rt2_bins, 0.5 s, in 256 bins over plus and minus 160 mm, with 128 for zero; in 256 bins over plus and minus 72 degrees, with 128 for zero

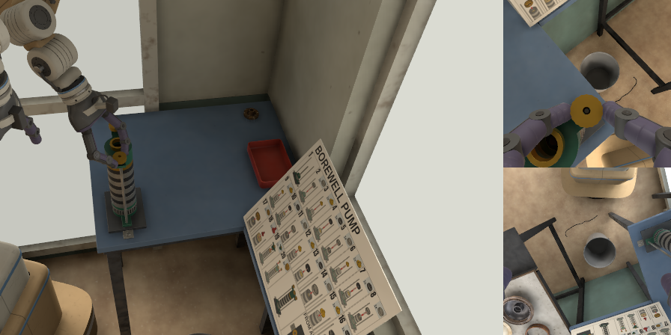R 339 -67 443, 0 0 -100, 0 100 0, 126, tips 0 -74 146, 0 74 147. L 406 162 254, 49 -11 -86, -22 -97 0, 23, tips 0 20 146, 0 -20 146. Base. Camera 717 -531 1080, -3 67 -75, 98 18 11

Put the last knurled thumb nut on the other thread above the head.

0 128 128 128 128 128 128 0 128 128 128 128 128 128 128 128 128 128 128 128 188 128 136 129 128 118 130 128 128 128
